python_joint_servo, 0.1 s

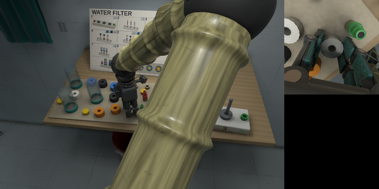R joints 132 13 35 109 -51 -45 111, 677 -25 32, -1 0 -100, -79 -62 1, 39. Torso joints 582. Base. Camera 159 -322 722, 63 29 -72, 36 -93 -6
arm.servo_j([2.296, 0.221, 0.619, 1.905, -0.892, -0.791, 1.937])
arm.gripper.move(0.039)
torso.move(0.582)
base.move(0.000, 0.000, 0.000)

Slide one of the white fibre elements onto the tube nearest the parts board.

arm.servo_j([2.313, 0.243, 0.644, 1.906, -0.890, -0.829, 1.922])
arm.gripper.move(0.036)
